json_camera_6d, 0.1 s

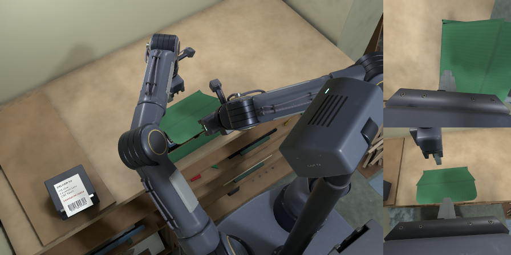R 47 -19 1236, -33 7 94, 81 -49 32, 0. L -70 -93 1350, 1 55 83, 58 68 -46, 0. Base. Camera 1239, -1 -55 -83
{"right": {"position": [0.047, -0.019, 1.236], "rotation": [-0.479, -0.871, -0.106, 0.813, -0.487, 0.319], "gripper": 0.000}, "left": {"position": [-0.070, -0.093, 1.350], "rotation": [0.816, -0.486, 0.314, 0.579, 0.676, -0.456], "gripper": 0.000}, "base": [0.000, 0.000, 0.000]}

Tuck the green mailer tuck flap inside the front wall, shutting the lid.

{"right": {"position": [0.047, -0.019, 1.236], "rotation": [-0.480, -0.871, -0.106, 0.813, -0.487, 0.319], "gripper": 0.000}, "left": {"position": [-0.086, -0.108, 1.400], "rotation": [0.815, -0.486, 0.315, 0.579, 0.679, -0.451], "gripper": 0.004}, "base": [0.000, 0.000, 0.000]}
